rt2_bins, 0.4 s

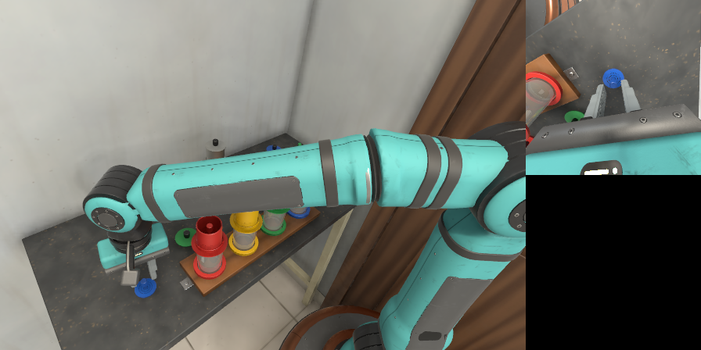R 405 482 48, 0 0 -100, 0 100 0, 28. Camera 32 492 613, 62 -46 -63, -51 -85 12

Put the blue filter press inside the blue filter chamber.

0 128 128 119 128 128 128 189
